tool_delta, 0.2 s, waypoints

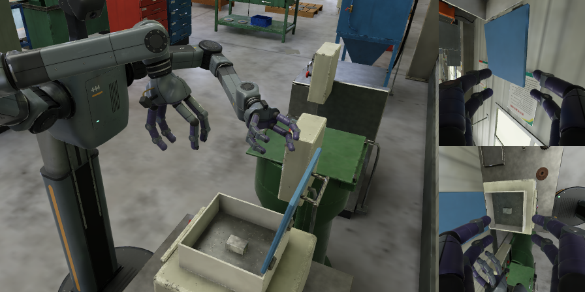R -81 505 816, 28 95 -14, -85 31 42, 79, tips 22 -49 176, 22 49 176, -22 49 176, -22 -49 176. L 194 582 937, 31 15 -94, 94 10 32, 79, tips 22 49 176, 22 -49 176, -22 -49 176, -22 49 176. Camera 1102, 2 54 84, 100 -3 0

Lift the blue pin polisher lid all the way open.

done
